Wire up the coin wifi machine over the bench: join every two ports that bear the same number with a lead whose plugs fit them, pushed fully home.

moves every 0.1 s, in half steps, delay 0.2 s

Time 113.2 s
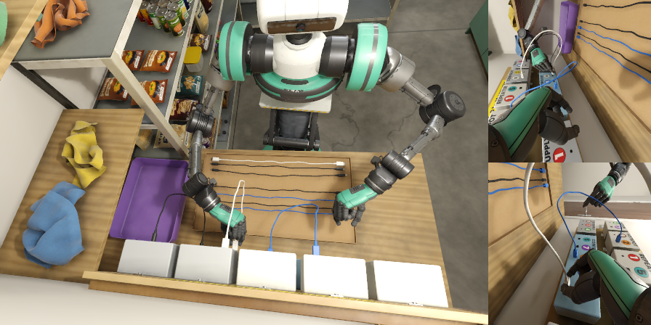C564 R465705279500560420599492494005t515532624i516560626m507545562r490543556l478542551e427707392 L550705293494571429600500492016t515475624i515432625m507457574r490460566l479461560e634691378

R497500486
Rt500512496i502489496m500500501
Rt499514496i502487496
Rt499516495i503485495
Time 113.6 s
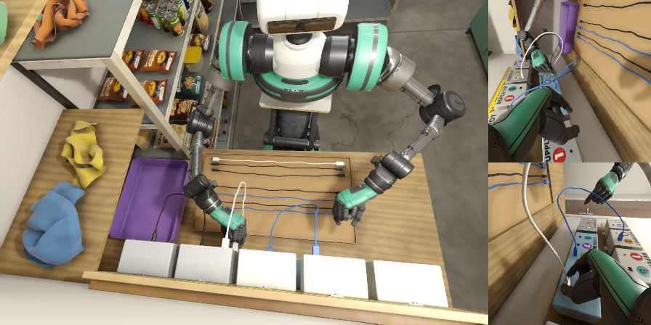C564 R465705277499560420600493493005t517533624i516560626m507545562r490543556l478542551e427706390 L550705293494571429600500492016t515475624i515432625m507457574r490460566l479461560e634691378

Rt499518494i503482494
Rt499519493i503480492
Rt499521492i503478491
hold
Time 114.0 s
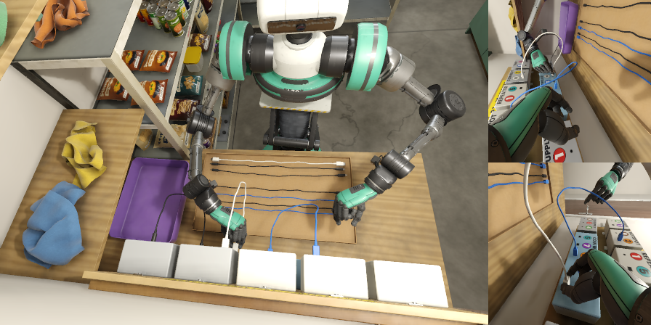C564 R465705276499560420600493493004t517534624i516560626m507545563r490543556l478542551e428706390 L550705293494571429600500492016t515475624i515432625m507457574r490460566l479461560e634691378

hold
hold
hold
R496502491t500525490i505474489
R494502487t502533484i507466482
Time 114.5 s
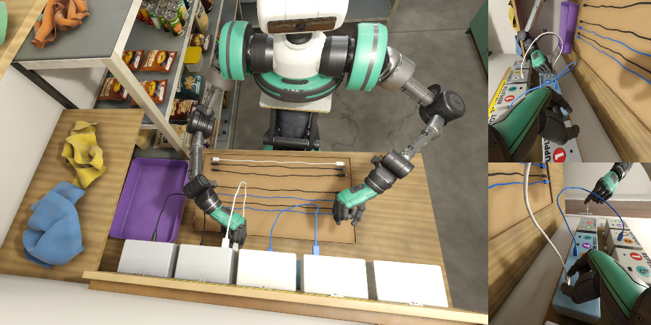C564 R465705276499560420600493493004t517534624i516560626m507545563r490543556l478542551e427706390 L550705293494570429600500492016t515475624i515432625m507457574r490460566l479461560e634691378

R496500487t501534483i507465481
R495500485
R496504482
R495504480
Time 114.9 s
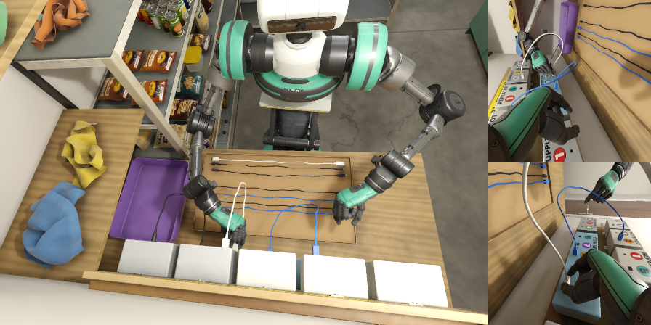C564 R465704276499560420600493493003t517535624i516560626m507545563r490543556l478542551e428706389 L550705293494570429600500492016t515475624i515432625m507457574r490460566l479461560e634691378

R494500483
R494496483t502533484
R494498483
R495504485
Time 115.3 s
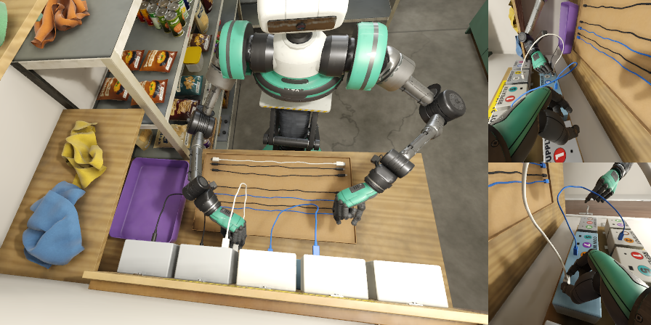C564 R465705275499560420600493493003t518535624i516560626m507545563r490543556l478542551e428705389 L550705293494570429600500492016t515475624i515432625m507457574r490460566l479461560e634691378

hold
hold
hold
R490504485
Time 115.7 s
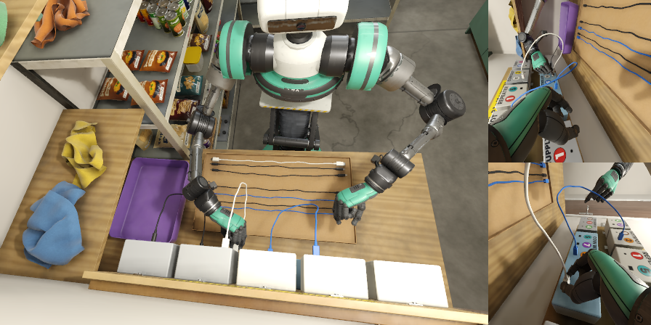C564 R465704275499560420600493493003t519535624i516560626m507545563r490543556l478542551e428705389 L550705293494570429600500492016t515475624i515432625m507457574r490460566l479461560e634691378

R488506486
R488502486
R490500485
R490502485498502501500
hold
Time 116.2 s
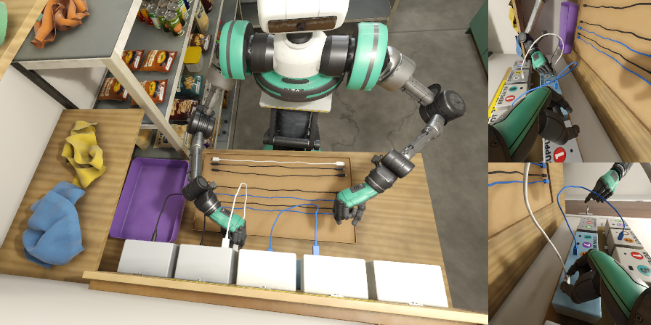C564 R465705275499560420600493494002t519535624i516560626m507545563r490543556l478542551e428705389 L551705293494570429600500492016t515475624i515432625m507457574r490460566l479461560e634691378

hold
R486504485
R482504487
R482500487
R484498486
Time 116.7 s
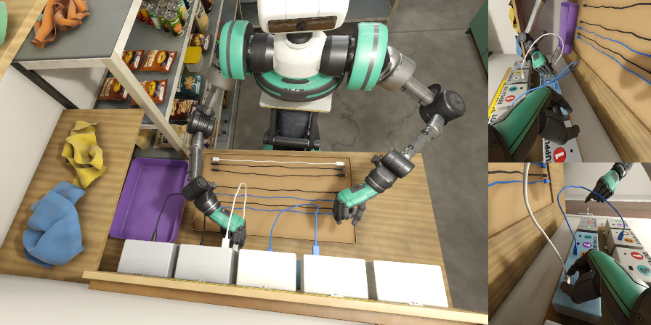C564 R465705275499560420600493494002t518536623i516560626m507545563r490543556l478542551e428705389 L551705293494570429600500492016t515475624i515432625m507457574r490460566l479461560e634691378

R486502485
R488506484
R488504486
R488500486
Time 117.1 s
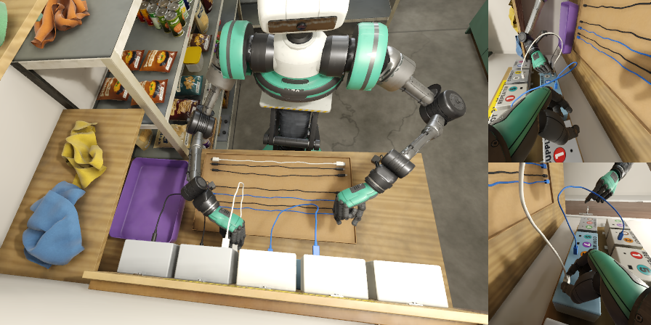C564 R464705275499560420600493494002t518536623i517561626m507545563r490543556l478542551e428705389 L551705293494570429600500492016t515475624i515432625m507457574r490460566l479461560e634691378

hold
hold
hold
hold
R487500482t503536480i508460476
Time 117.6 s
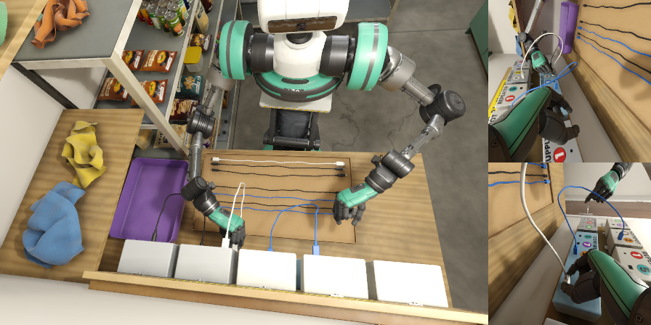C564 R464705275499560420600493494002t518536623i517561626m507545563r490543556l478542551e428705389 L551705293494570429600500492016t515475624i515432625m507457574r490460566l479461560e634691378

R486500480t503537479i508459475
R486502480t503537479
Rt503536480
hold
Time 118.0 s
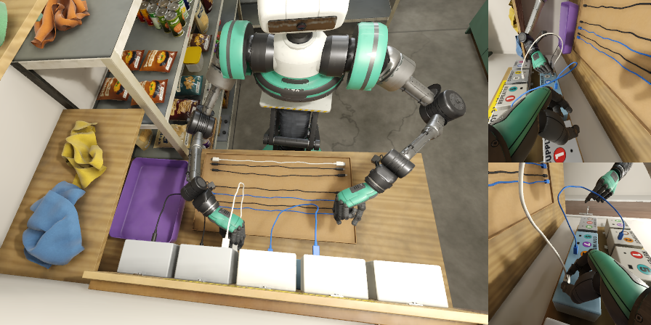C564 R464704275499560420600493494002t518537623i516562626m507545563r490543556l478542551e428705388 L551705293494570429600500492016t515475624i515432625m507457574r490460566l479461560e634691378

R489500483
hold
R488502486t501530483i510453474
hold
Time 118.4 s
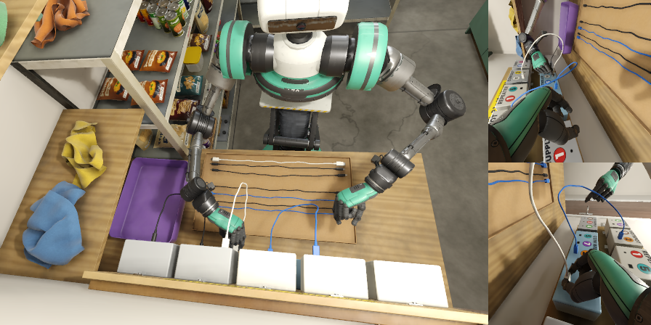C564 R464704275499560420600493494000t520542621i515566626m507545563r490543556l478542551e428705388 L551705293494570429600500492016t515475624i515432625m507457574r490460566l479461560e634691378

hold
R490502485
hold
hold
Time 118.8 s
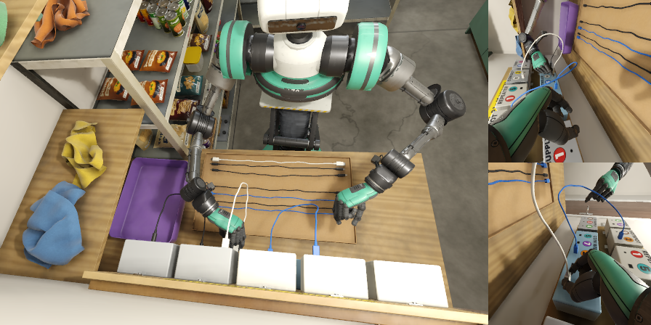C564 R464705275499560420600494494000t520542621i515566626m507545563r490543556l478542551e428705388 L551705293494570429600500492016t515475624i515432625m507457574r490460566l479461560e634691378

R494502487t499527485i509455476
R498502492t498523488i508458480
R500502496t498520491i507461483
R503502496t498519492i506464485
R504500498t498519492i506466486
